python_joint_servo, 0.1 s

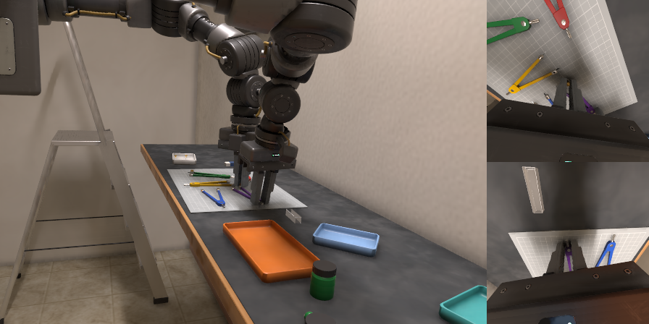R joints 83 25 -100 92 -68 -2 66, 532 -143 18, 0 19 -98, -100 0 0, 15. L joints 94 -13 -122 66 -60 17 24, 546 -38 25, 0 0 -100, 54 -84 0, 7. Torso joints 734. Base. Camera 105 -786 257, 50 84 -21, 87 -50 6
right.servo_j([1.453, 0.444, -1.743, 1.612, -1.180, -0.043, 1.149])
right.gripper.move(0.015)
left.servo_j([1.643, -0.223, -2.137, 1.150, -1.054, 0.295, 0.427])
left.gripper.move(0.007)
torso.move(0.734)
base.move(0.000, 0.000, 0.000)

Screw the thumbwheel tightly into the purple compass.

right.servo_j([1.458, 0.445, -1.740, 1.615, -1.185, -0.040, 1.151])
right.gripper.move(0.008)
left.servo_j([1.661, -0.232, -2.165, 1.152, -1.030, 0.321, -0.125])
left.gripper.move(0.000)
torso.move(0.729)
base.move(0.000, 0.000, -0.001)
